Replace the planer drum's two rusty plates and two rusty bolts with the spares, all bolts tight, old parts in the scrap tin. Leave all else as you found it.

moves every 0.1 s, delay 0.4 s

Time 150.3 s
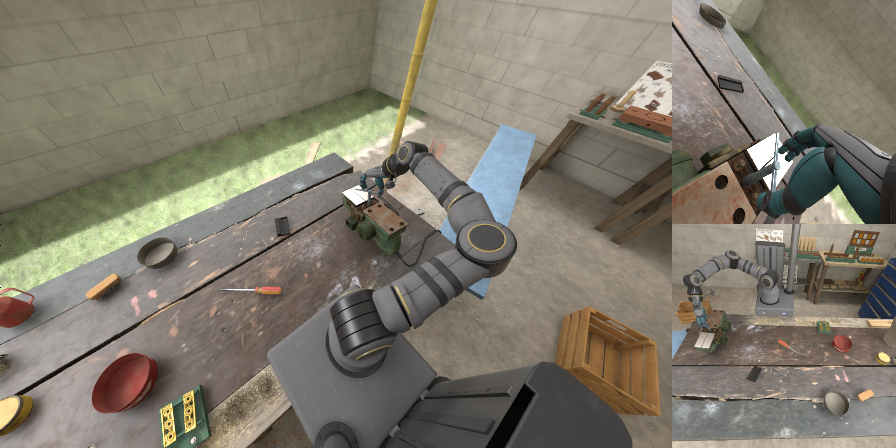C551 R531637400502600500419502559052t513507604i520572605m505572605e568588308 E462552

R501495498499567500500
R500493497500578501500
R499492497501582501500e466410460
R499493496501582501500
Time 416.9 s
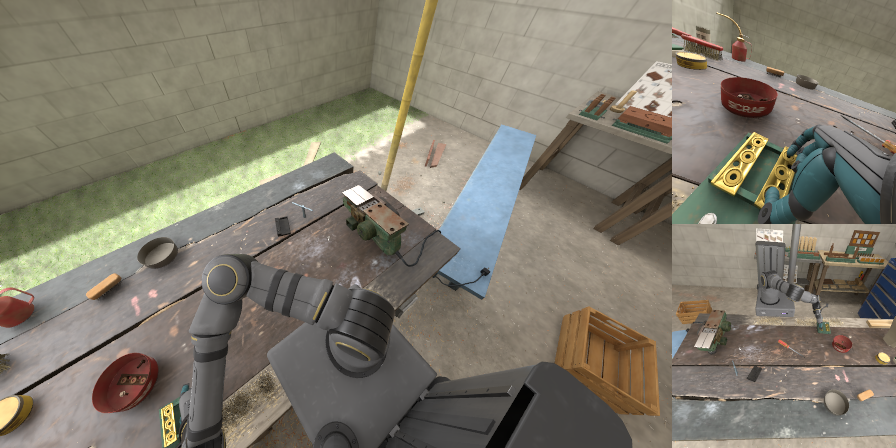C551 R408683246461590480454500589030t513510591i513568592m505537562e450601299 E462552

Rt500507499i501495499m500500497
Rt500507499i501494498
R500501501501500500500m500500497
R500501501m500500497
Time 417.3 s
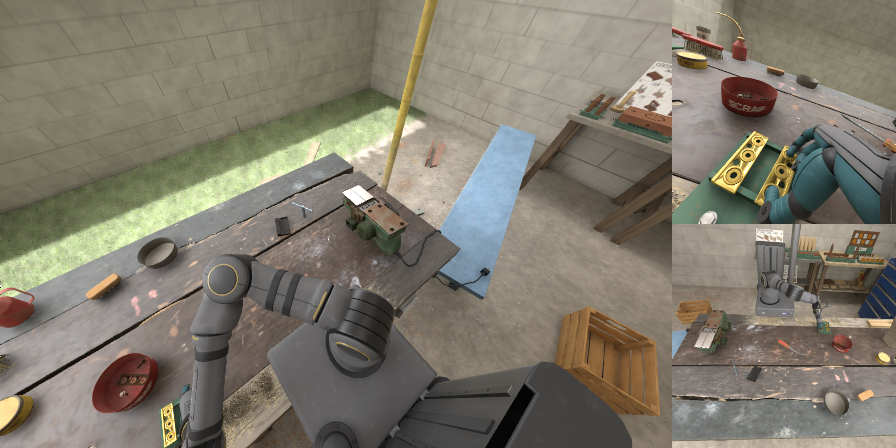C551 R408683246461590480454500589028t514511591i513567592m505537562e450601299 E462552

Rt499506499
Rm500500497
hold
hold
R500500501m500500498
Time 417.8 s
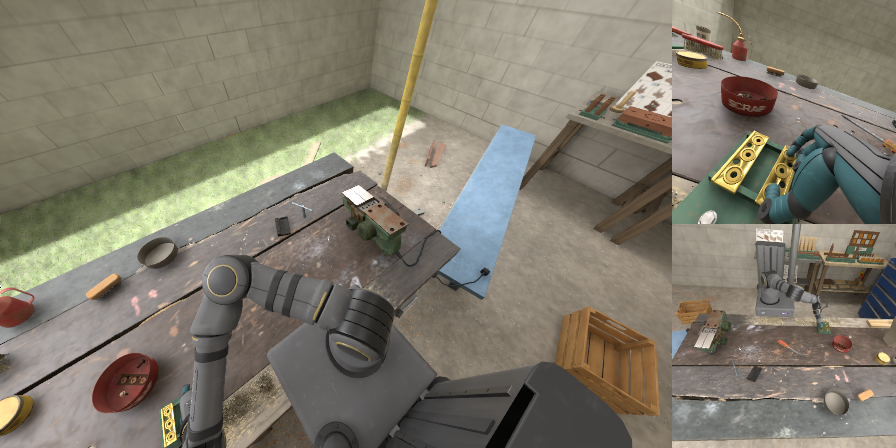C551 R408683246461590480454500589026t514513590i513567591m505537557e450602299 E462552

R500499501
R500498501
R500497501m500501498
R500496501
R500496501
R501495501
R501495501
R501495501
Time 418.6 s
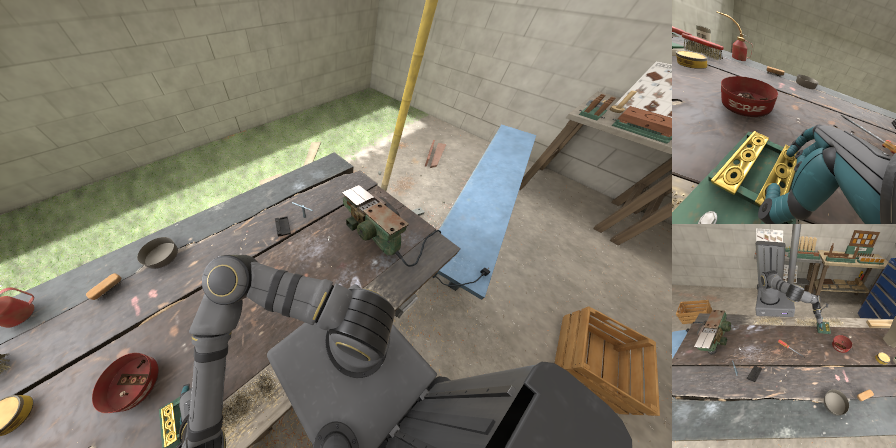C551 R408683246461590481454500589026t514513591i513567591m506537554e450601299 E462552

R500496501
R500496501
hold
hold
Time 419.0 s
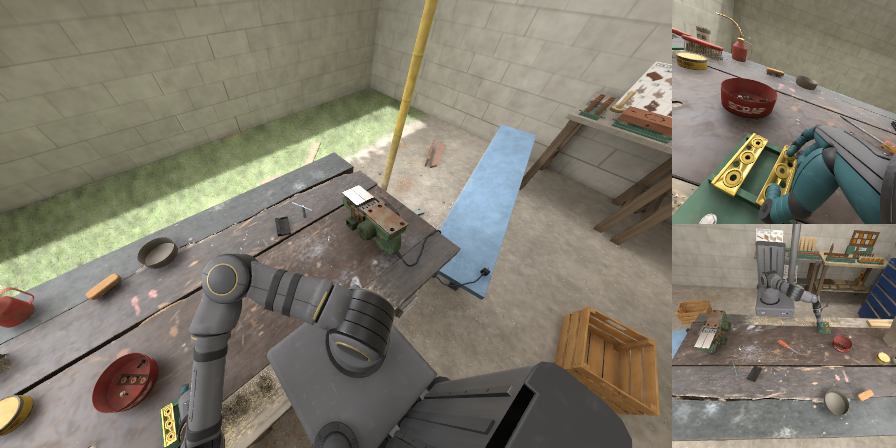C551 R408682246461590481454499589026t514513591i513567591m505538553e451601299 E462552

hold
hold
R499488505500501500500
R497476512
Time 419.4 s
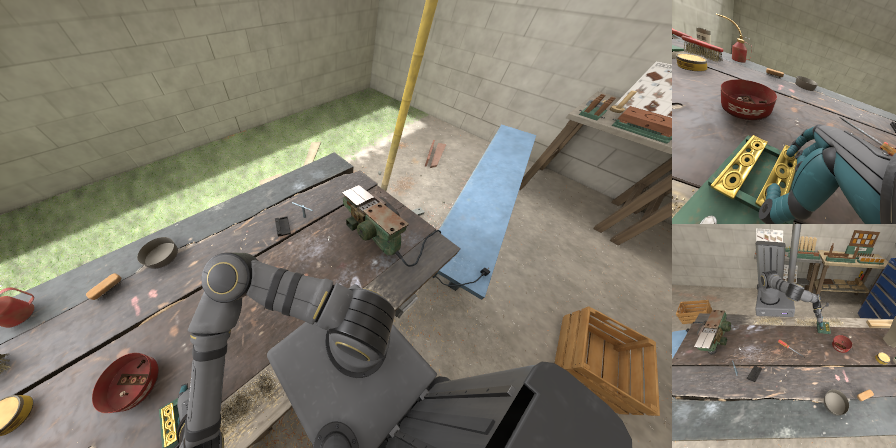C551 R408681246461590481454499589026t514513591i513567591m505538552e451600300 E462552

R492465528500503499500
R488462545500506498500e521474534
R486464562501509498500e528474542
R486470575501511498500e533477545
R489477584501513498500e537479544
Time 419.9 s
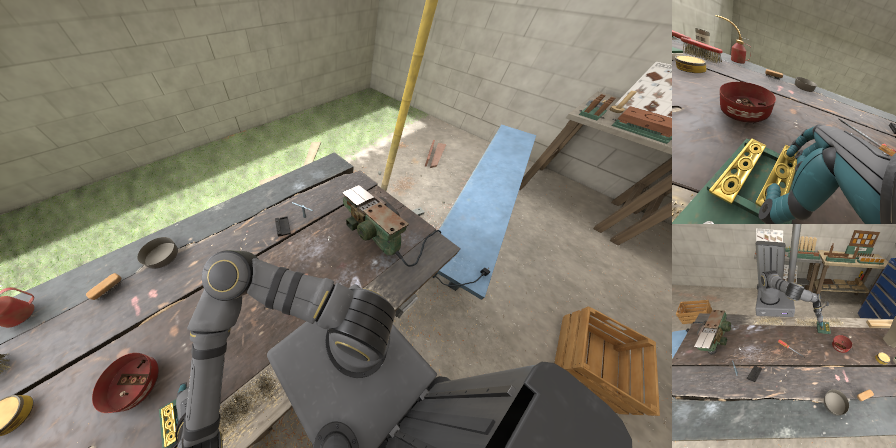C551 R408678247461590481455499589026t513513591i513567591m505538552e451598301 E462552

R493482589501515498500e539481541
R499485590501516498500t501506499e541483538
R505487590500517499500e543485535
R511488590500517499500e545486531
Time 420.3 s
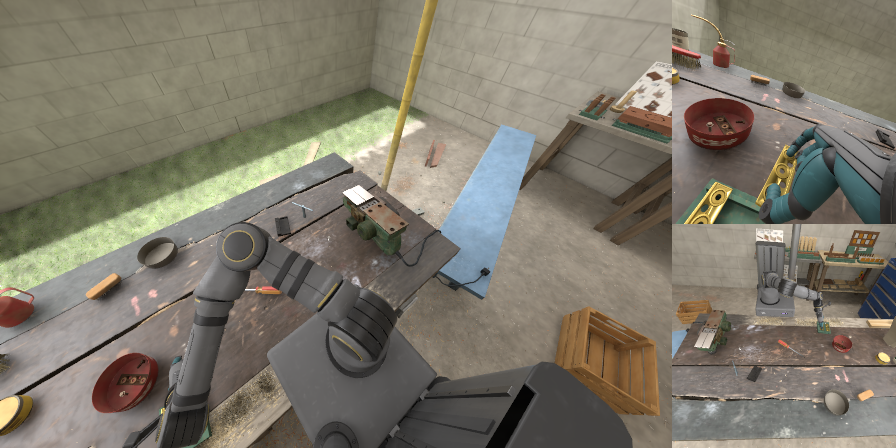C551 R404667262461591484461500592026t513513591i513567591m505538552e458590312 E462552

R516488590500518499500e546486527
R522489588500518499500e547486523
R527488587501519499500e548486520
R533489585501519499500e548487516
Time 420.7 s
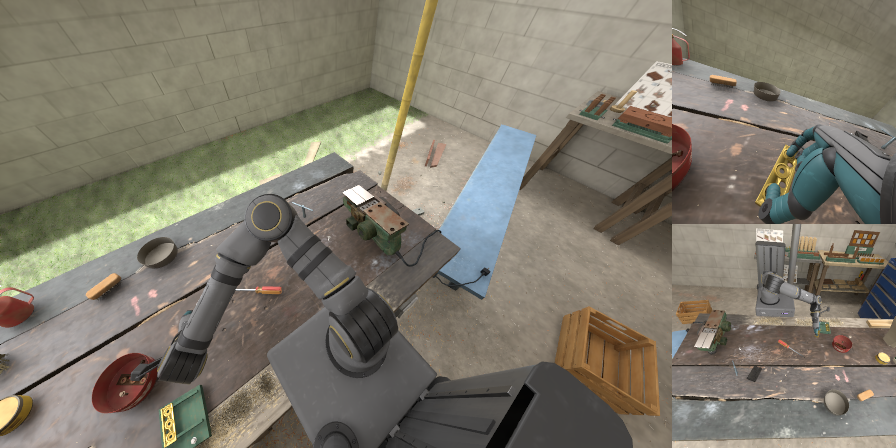C551 R402662289461592490476500597026t514513591i513567591m505538552e470585324 E462552

R539488583501519498500e549487513
R544488580500519498500e550487509
R548488577500519499500e550487505
R553489573500519499500e550488501
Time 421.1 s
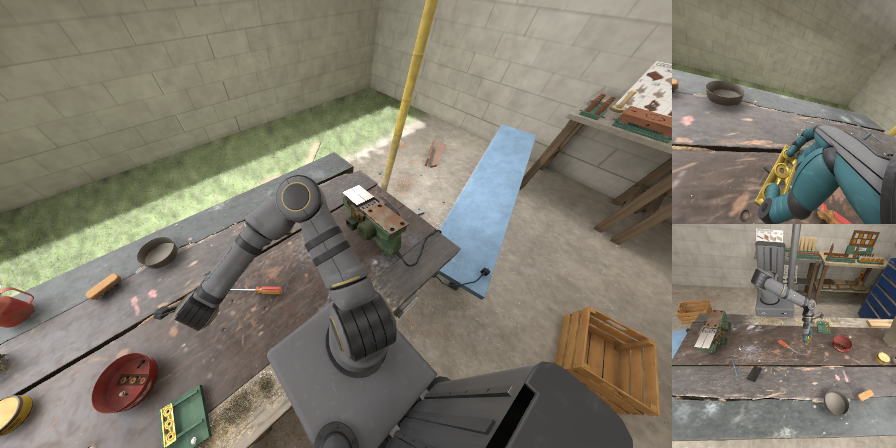C551 R407659316461592497495500600026t514513591i513567591m505538552e485581332 E462552

R557488570500520499500e549488498
R561488567500520499500e548488495
R565488564500520499500e547488491
R568489559500519499500e546489488
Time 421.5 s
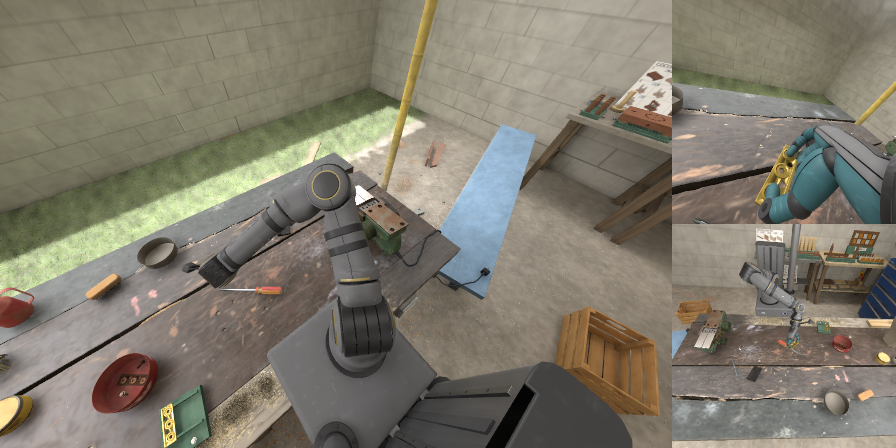C551 R419656341463593505514500599026t514513591i513567591m505538552e500577336 E462552

R572489555500519499500e545489485
R575488550500519499500e544489482
R578488546500519498500e542490479
R581488541499519498500i500495499e540490476
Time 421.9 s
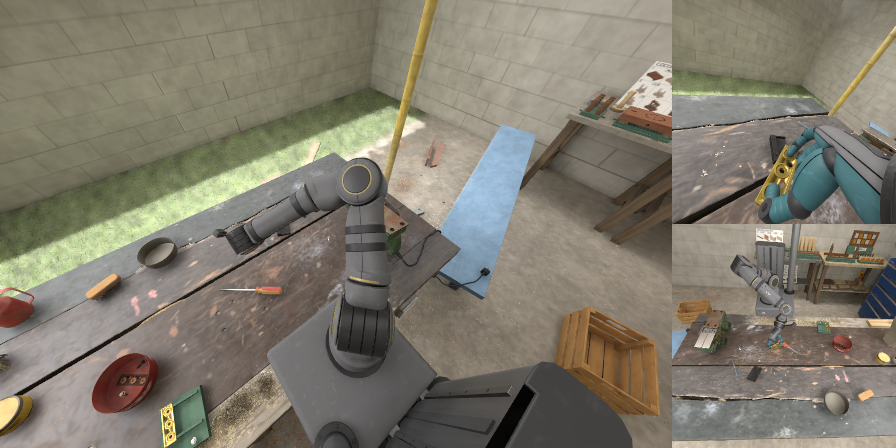C551 R436652362465593512534500594026t514513591i513567591m505538552e515573335 E462552

R583488536499519498500e538490474
R585488531499518499500e536490471
R587489526499518499500e534491469
R588489520499517499500e532491467
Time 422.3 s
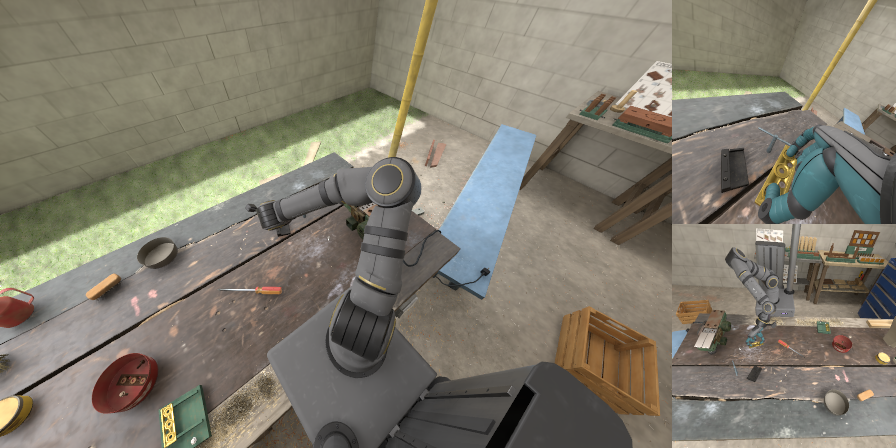C551 R458649378469593518552500585026t514513591i513567591m505538552e529570330 E462552

R589489515499516498500e529492465
R590490509499515498500e527492463
R589493504499514498500e525495464
R586501502498513498500e523499469
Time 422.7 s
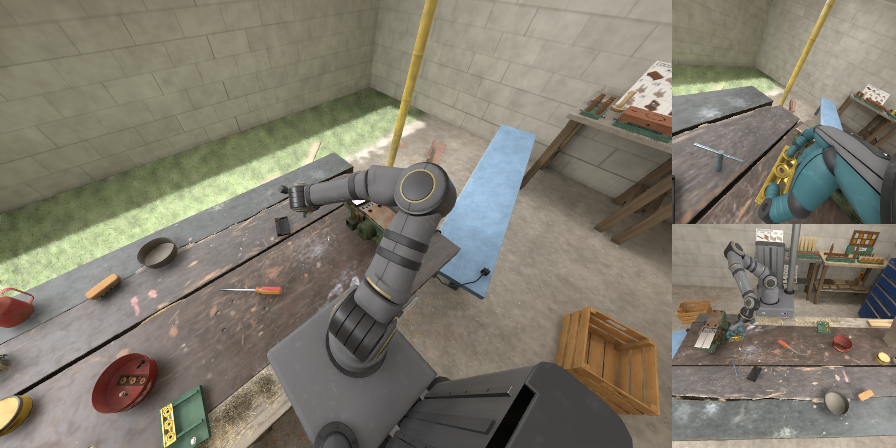C551 R483646389474594523567501574026t514513591i513567591m505538552e540567322 E462552

R579510501498511498500e521504477
R562519502
R542524502499505499500
R522519502
